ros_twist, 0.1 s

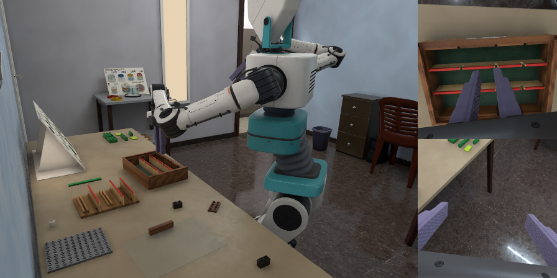R 352 -401 378, 68 3 -73, -7 -99 -11, 128. L 522 87 102, 0 0 -100, -92 40 0, 22. Base. Camera -183 1135 553, 39 -87 -30, -91 -42 1

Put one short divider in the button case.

right_twist: {linear: {x: 0.000, y: 0.000, z: 0.000}, angular: {x: 0.00, y: 0.00, z: 0.00}}
right_gripper: {position: 0.128}
left_twist: {linear: {x: 0.014, y: 0.067, z: -0.003}, angular: {x: 0.00, y: 0.01, z: 1.26}}
left_gripper: {position: 0.022}
cmd_vel: {linear: {x: 0.000, y: 0.000}, angular: {z: 0.00}}
